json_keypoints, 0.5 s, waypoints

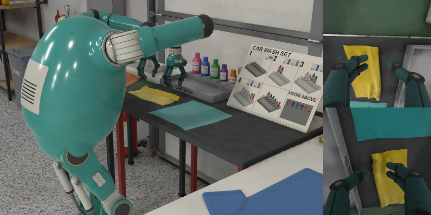R 474 3 878, -1 0 -100, -100 2 1, 41, tips 0 -29 146, 12 29 147, -12 29 147. L 469 204 877, 0 -1 -100, 100 -1 0, 41, tips 0 29 145, 12 -28 147, -12 -28 147. Base. Camera -768 -1503 1468, 57 74 -34, 79 -61 -1
{"right": {"points": [475.0, 3.0, 997.7, 504.7, 2.4, 877.5, 444.0, 3.5, 877.8], "thumb": [0.0, -29.2, 145.6], "index": [11.5, 28.5, 146.9], "middle": [-11.5, 28.6, 146.9]}, "left": {"points": [469.3, 204.9, 996.8, 499.1, 203.8, 876.7, 438.6, 204.7, 876.9], "thumb": [0.0, 29.4, 145.4], "index": [11.5, -28.1, 146.7], "middle": [-11.5, -28.3, 146.9]}, "base": [0.0, 0.0, 0.000]}

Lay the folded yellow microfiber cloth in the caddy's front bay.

{"right": {"points": [474.0, -0.5, 961.9, 494.8, 0.0, 841.0, 443.7, -2.9, 843.1], "thumb": [0.0, -25.7, 145.1], "index": [11.5, 25.0, 146.4], "middle": [-11.5, 25.0, 146.4]}, "left": {"points": [460.7, 205.1, 961.8, 481.4, 206.0, 841.0, 431.7, 203.0, 842.8], "thumb": [0.0, 24.7, 144.9], "index": [11.5, -24.3, 146.1], "middle": [-11.5, -24.8, 146.4]}, "base": [0.1, -0.2, 0.000]}
